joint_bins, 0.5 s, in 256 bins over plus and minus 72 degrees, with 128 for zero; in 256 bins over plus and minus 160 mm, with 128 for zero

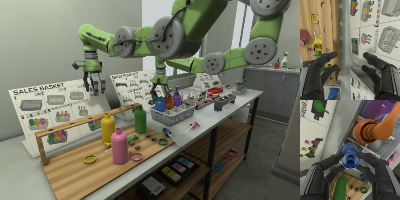R joints -7 0 59 42 135 126 -67, 552 -142 976, 1 0 -100, -87 -50 0, 29, tips 18 -22 147, 18 23 146, -18 24 146, -18 -22 146. L joints 2 38 38 28 133 130 -49, 663 214 1073, 0 0 -100, 100 0 0, 62, tips 18 39 146, 18 -39 146, -18 -39 146, -18 39 146. Torso joints 841. Base. Camera -89 560 1276, 68 -66 -31, -69 -72 0

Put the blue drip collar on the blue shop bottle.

128 128 128 128 128 128 128 83 128 122 128 128 134 128 128 133 128 128 122 128 128 127 129 128 128 128 128 126 128 128 128 128 128 128 128 128 128 128 128 128 128 128 128 128
